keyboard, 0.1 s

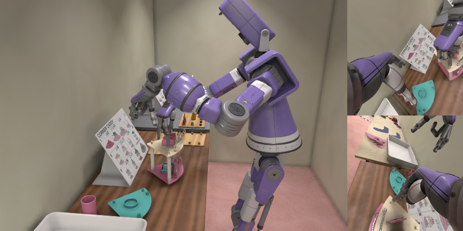R -33 507 1286, 1 100 0, -61 1 -79, 10, tips 16 34 125, 24 59 125, 6 59 126, -10 43 56. L -120 393 1119, 0 100 0, 73 0 -68, 96, tips 15 12 123, 24 -105 124, 6 -106 125, -10 -41 66. Base. Camera 1566, 0 32 95, 100 1 0

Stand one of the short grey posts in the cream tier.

R> f1 x10 thumb 0 -2 0
